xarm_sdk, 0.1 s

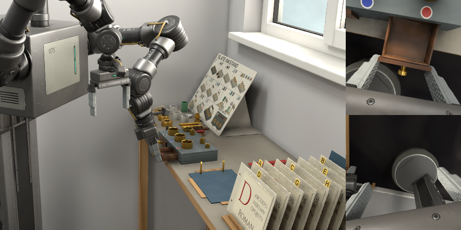R 380 -136 252, 0 0 -100, -45 -89 0, 110. L 438 99 23, 24 17 -96, 59 -81 0, 77. Base. Camera 1060 -1452 701, -32 90 -30, 94 35 3
right.set_servo_cartesian([380.2, -136.2, 251.7, -179.9, 0.2, -27.0])
right.set_gripper_position(850)
left.set_servo_cartesian([438.0, 99.3, 23.0, 179.8, -17.2, 36.0])
left.set_gripper_position(593)
base.move(0.0, 0.0, 0.0)

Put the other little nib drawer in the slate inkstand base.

right.set_servo_cartesian([380.3, -135.6, 251.4, -179.9, 0.2, -27.0])
left.set_servo_cartesian([442.8, 101.3, 22.8, 179.8, -17.2, 38.0])
left.set_gripper_position(516)
